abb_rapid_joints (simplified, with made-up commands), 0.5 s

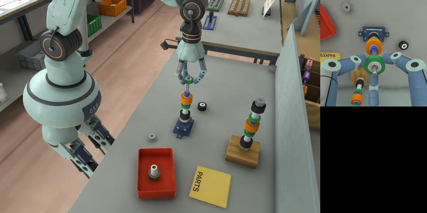R joints -2 15 97 0 59 -60, 474 15 246, 1 0 -100, 48 88 1, 33, tips 0 -22 147, 21 13 147, -23 14 147. Torso joints 267. Base. Camera 621 -718 745, -25 72 -65, 94 33 1
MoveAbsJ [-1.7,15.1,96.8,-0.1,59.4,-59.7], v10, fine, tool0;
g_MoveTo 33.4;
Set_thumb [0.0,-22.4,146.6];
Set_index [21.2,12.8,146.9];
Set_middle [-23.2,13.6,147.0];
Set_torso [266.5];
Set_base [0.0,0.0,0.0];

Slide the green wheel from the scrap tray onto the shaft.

MoveAbsJ [-1.7,18.5,100.1,-0.1,52.7,-59.7], v100, fine, tool0;
g_MoveTo 18.2;
Set_thumb [0.0,-19.4,145.7];
Set_index [15.7,10.8,144.9];
Set_middle [-17.7,11.2,145.4];
